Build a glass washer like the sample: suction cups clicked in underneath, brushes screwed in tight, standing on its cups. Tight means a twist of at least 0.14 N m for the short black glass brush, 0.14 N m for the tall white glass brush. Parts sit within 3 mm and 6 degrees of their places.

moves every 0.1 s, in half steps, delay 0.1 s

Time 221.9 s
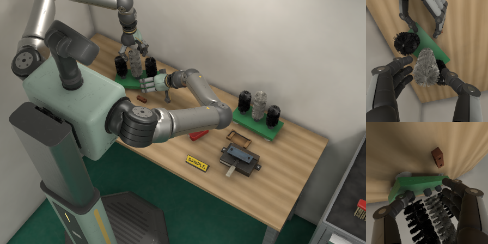C554 R447907596434561543427462443063t500459645i523539647m500540647r477540646e520839497 L431876610500600500418500442061t500540645i523462647m500461646r477462647e362779608

L500498500500508500500t500491500i500509500m500508500r500509500
L500500500500510500500t500489500i500511500m500511500r500511500
L500500500500518500500t500498500i500501500m500501500r500501500
L499500498500532500500t500497499i500500499m500502499r500500499
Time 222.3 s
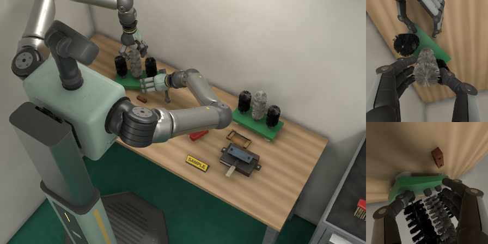C554 R447907596434561543427462443063t500459645i523539647m500540647r477540646e520839497 L431876611500600500414500448047t500532645i523471647m500468647r477471647e362778608

L499500498500560500500t500492498i500502499m500505499r500502499
L497498500500588500500t500487497i500505499m500508499r500505499e506482495
L500498500501602502500i500505499m500508499
L500498500501606502500t500486497i500507499m500513498r500507499
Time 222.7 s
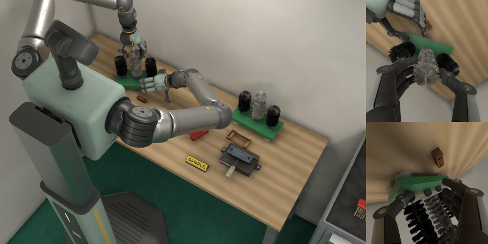C554 R447907596434561543427462443063t500459645i523539647m500540647r477540646e520839497 L431876611500600500400500497046t500530644i523473646m500466647r477473646e362776607

L502498499500606500500i500506499m500514498r500506499e509480492
L502498499500604500500t500486496m500515497r500506499
L502498499501604502500t500485496
L502498499501604502500e514480491
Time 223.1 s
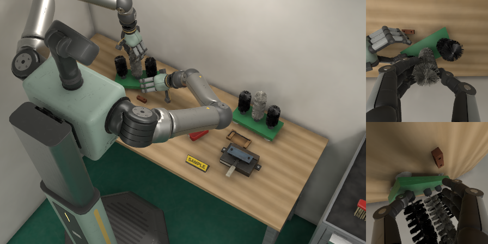C554 R447907596434561543427462443063t500459645i523539647m500540647r477540646e520839497 L431876611500600500427500569045t500530645i523476645m500467647r477475646e363772606

L502498499500604500500e509490495
L502498499500606500500
Rt500492500 L502498499501604502500
L500498497501604502500e504506502
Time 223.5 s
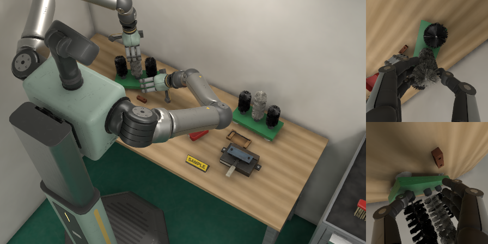C554 R447907596434562543427462443063t500459645i523539647m500540647r477540646e520839497 L431876611501600500497500600045t500530645i523476646m500467647r477475646e365769605

L500498497501606502500
L500498500501604502500e504506502
L500498497501606502500
L500498497500604500500
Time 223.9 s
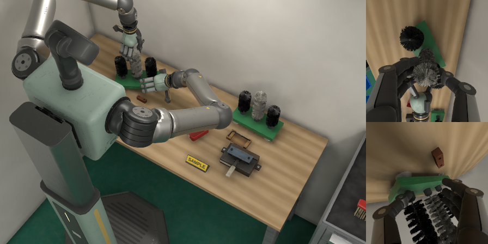C554 R447907596434561543427462443063t500459644i523539647m500540647r477540646e520839497 L432876611500600500569500573045t500530645i523476646m500467647r477475646e365769605

Rt500491501 L499498498500606500500e500506503
L499498498501604502500
L497498497501604502500e501504502
L497498497500604500500
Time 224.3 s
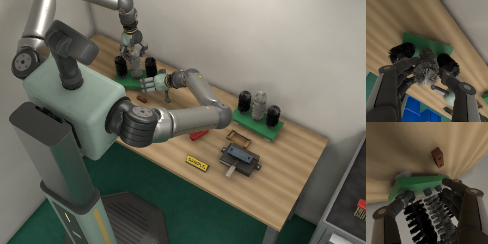C554 R447907596434561543427462443063t500459645i523539647m500540647r477540646e520839497 L432876611500600500600500502045t500530645i523476646m500467647r477475646e366769605

L497498500500604500500e502498499
L497498500501602502500e500506503
L497498500501604502500
L497498500500598500500
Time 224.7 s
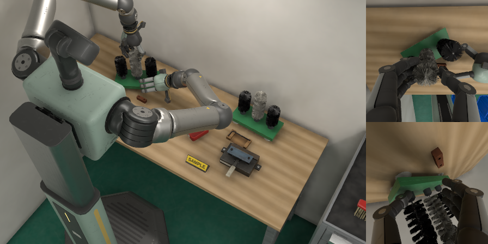C554 R447907596434561543427462443063t500459645i523539647m500540647r477540646e520839497 L432877610500600500573500431045t500530645i523476646m500467647r477475646e366769605

L497498500500562500500
hold
hold
hold
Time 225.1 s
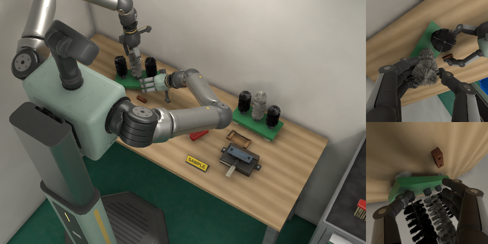C554 R447907596434561543427462443063t500459645i523539647m500540647r477540646e520839497 L432877610500600500543500410045t500530645i523476646m500467647r477475646e366768604

Rt500492500 L498498501502498499500t500492499i500502500m500507499r500502500
L498498501502494499500t500499500i500500501m500500501r500501500
L498498501500490500500t500501500i500499500m500499500r500499500
L497498500500488500500
L499500498500482500500t500500499i500498500m500499500r500498500
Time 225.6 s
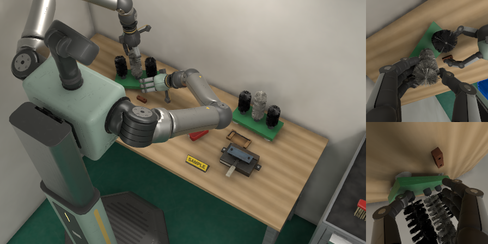C554 R447907596434561543427462443063t500459645i523539647m500540647r477540646e520839497 L432876610500600500547500412048t500532645i523476646m500466647r477475646e366768604

L499500498500470500500t500500499i500498500m500498500
L500500500500440500500t500504500i500494500m500495500r500495500
L500500500500412500500t500509500i500487500m500492499r500489500
L500500500499398498500t500510500m500494499r500489500
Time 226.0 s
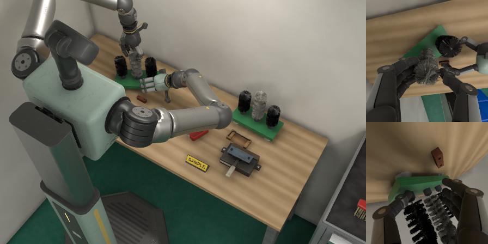C554 R447907596434561543427462443063t500459645i523539647m500540647r477540646e520839497 L432877610500600500574500433054t500535645i523472646m500463647r477471646e365770605

L500500500499396498500t500506500m500497500
L499498498500396500500t500501500m500501500e498514504
Rt500492501 L499498498500394500500m500502500
L500498500502396499500
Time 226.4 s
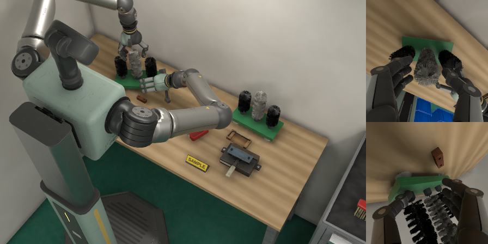C554 R447907596434561543427462443063t500459644i523539647m500540647r477540646e520839497 L432876610500600500600500505064t500541645i523462646m500459647r477462646e363774607

L500500500500396500500m500502500
L499500498499396498500e503514503
L499500498499398498500e504498499
L499500498500398500500i500500501r500499501
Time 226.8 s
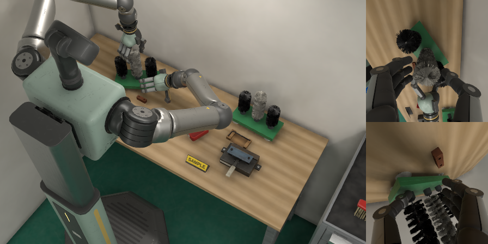C554 R447907596434561543427462443063t500459645i523539647m500540647r477540646e520839497 L432876611500600500567500574062t500541645i523462646m500461646r477462646e362778608

Rt500492501 L499498498500396500500e501506502
L498500501500394500500e502494499
L498500501500396500500
L499498498500396500500e501506502
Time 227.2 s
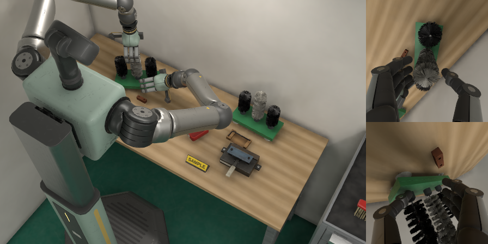C554 R447907596434561543427462443063t500459645i523539647m500540647r477540646e520839497 L431877611500600500495500600061t500541645i523462647m500462646r477461647e362778608

L499498498500396497500e502496499
Rt500492500 L499498498500394497500
L497500497499396498500e501506502
L499500498500396500500e506494498
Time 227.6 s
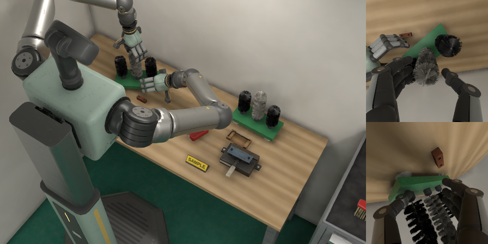C554 R447907596434561543427462443063t500459645i523539647m500540647r477540646e520839497 L431876611501600500426500567061t500540645i523462647m500462646r477461647e362778608

L502498499500396500500
L500500497499398498500e504500499
L499500498499396498500e502494499
L499498498500396500500
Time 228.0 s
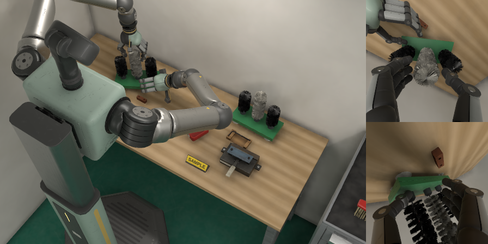C554 R447907596434561543427462443063t500459645i523539647m500540647r477540646e520839497 L431877611500600500400500496061t500540645i523462647m500462646r477461647e362778608

L500498497500402500500e504508502
L500500497500440500500
L499500498500478500500
hold
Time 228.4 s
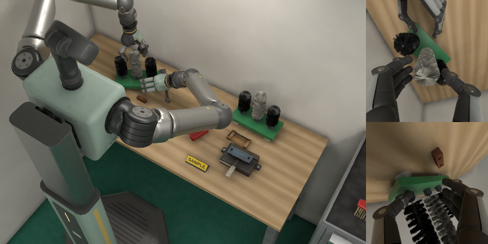C554 R447907596434561543427462443063t500459645i523539647m500540647r477540646e520839497 L431876610500600500418500443061t500540645i523462647m500462646r477461647e362778608

hold
L499498498500504500500t500498500i500502500m500502500r500502500
L499498498500506500500t500495500i500505500m500505500r500505500
L500498500500508500500t500491500i500509500m500508500r500509500
